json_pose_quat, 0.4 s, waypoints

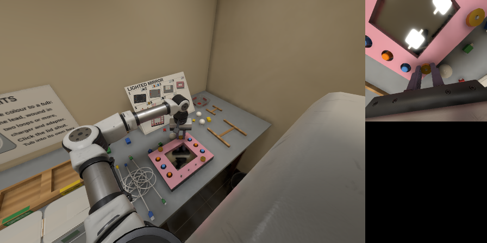R 621 -340 49, 1 -1 -100, 60 80 0, 23. Base. Head -38 40. Camera 237 -52 573, 60 -47 -65, -62 -79 0
{"arm": {"position": [0.621, -0.340, 0.049], "rotation": [0.005, 0.315, 0.949, -0.001], "gripper": 0.023}, "base": [0.000, 0.000, 0.000], "head": [-0.665, 0.706]}

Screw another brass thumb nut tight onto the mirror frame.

{"arm": {"position": [0.620, -0.340, 0.049], "rotation": [0.005, 0.548, 0.836, 0.003], "gripper": 0.038}}
